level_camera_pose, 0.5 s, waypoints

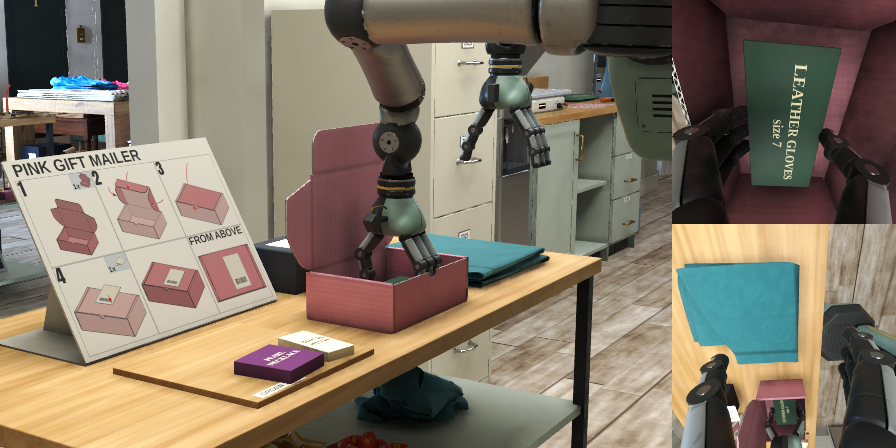R 304 216 1911, 0 100 1, 83 0 -56, 126, tips 0 -75 145, 23 74 147, 0 74 147, -23 74 147. L 92 393 1633, -1 100 1, -83 -1 56, 78, tips 0 50 145, 23 -47 146, 0 -46 146, -23 -46 147. Camera 433, 0 18 98, 100 0 0
R576554728500600501583500444126t500500500i500500500m500500500r500500500 L523598658499600501417499556078t500500500i500500500m500500500r500500500

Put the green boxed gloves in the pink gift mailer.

L523600658499600501417499556081t500501500i500499500m500499500r500499500
